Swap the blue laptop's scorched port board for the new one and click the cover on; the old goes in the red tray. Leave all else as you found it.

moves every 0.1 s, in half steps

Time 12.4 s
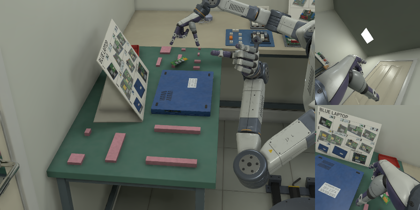C532 R525696696492592460401498515072t515488623i515606624m506543575r490540566l479539560e630682712 L545631531413457476455551573072t515512623i516395624m506457574r490460566l479461560e563710492

L489534647433534521500
L475522651429540521500e508488466
L460510640431542517500e506486472
L450506620439542510500e505486474
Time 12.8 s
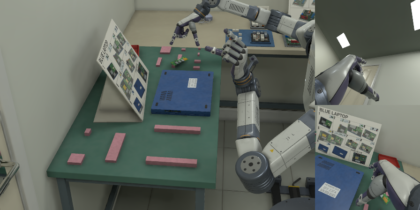C532 R525696696492591460401498515072t515488623i515605624m506543575r490540566l479539560e630681712 L542635560419444518461574555072t515512623i515394624m506457574r490460566l479461560e564708487

L443506608443540504500e502486478
L438510597445540499500e502484480
L437518589448542493500e501484480
L441526578450542488500e500484485
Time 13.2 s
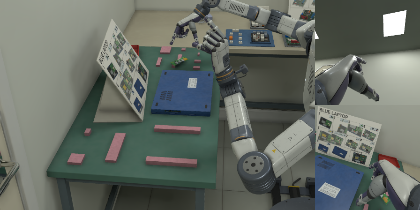C532 R525696696492591460401498515072t515488623i515605624m506543575r490540566l479539560e630681712 L531638582429457556473590534072t515512623i515394624m506457574r490460566l479461560e564705484

L450532573452544483500e498484486
L461536568454546478500e497482488
L475542565455550475500e493480494
L487546564454552473500e491480499
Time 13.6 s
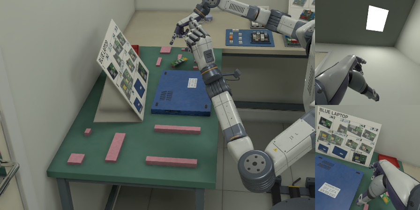C532 R525696696492592460401498515072t515488623i515606624m506543575r490540566l479539560e630681712 L524647597447487584492599510072t515512623i515394624m506457574r490460566l479461560e564702482

L500554563454552467500e488480503
L512560560452548463500
L519566557450542458500
L521570550447536455500e481472517
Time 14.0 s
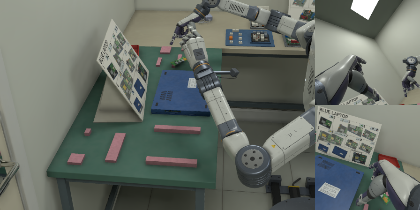C532 R525697696492592460401498515072t515488623i515605624m506543575r490540566l479539560e630682712 L526660609478524595514597479072t515512623i515394624m506457574r490460566l479461560e561698484

L517572541446528453500e482476520
L510574530448516452500e484482524
L502570521449504454500e481472523
L494568511449494454500e482472520
